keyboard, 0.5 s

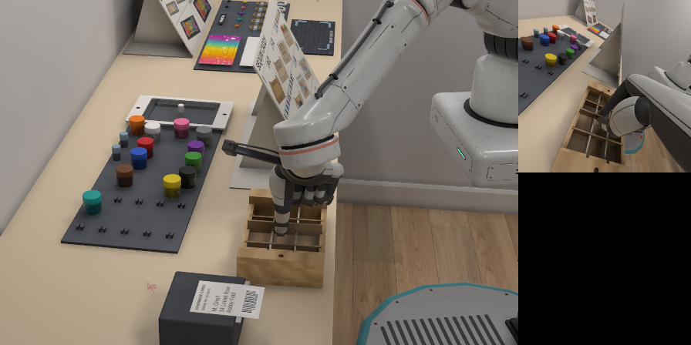R 61 803 1269, -12 99 10, 22 -7 97, 0, tips 21 56 176, 23 74 178, 9 65 89, -14 61 80, -32 60 72. Base. Camera 859, 1 49 87, 100 -2 0

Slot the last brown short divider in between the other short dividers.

> d1 f4
